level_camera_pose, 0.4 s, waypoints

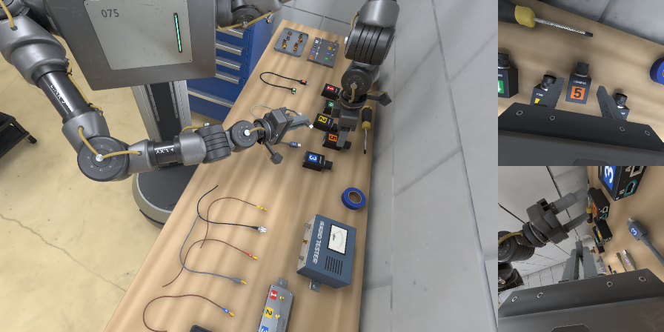R 214 512 502, 88 10 46, -14 99 4, 9. L 352 554 498, 19 98 -6, -29 0 -96, 62. Camera 609, 9 83 54, 99 -11 0
R554628375588510546486599504009 L588639374519598494471500404062

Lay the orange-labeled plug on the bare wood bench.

R553628375588510546486599504000 L569620371488599509441500420029
